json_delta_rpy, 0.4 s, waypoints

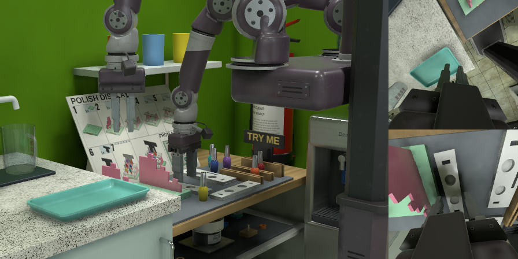R 429 10 52, 0 0 -100, 11 -99 0, 52. L 280 369 262, 0 0 -100, -69 -72 1, 19. Base. Camera -646 1193 493, 65 -74 -19, -75 -66 0

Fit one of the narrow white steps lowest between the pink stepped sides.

{"right": {"position": {"x": 0.0, "y": 0.3, "z": -29.9}, "rotation": {"roll": 0.2, "pitch": -0.3, "yaw": 0.0}}, "left": {"position": {"x": 0.1, "y": -0.2, "z": 0.0}}, "base": {"forward": 0.0, "left": 0.1, "turn_left": 0.0}}
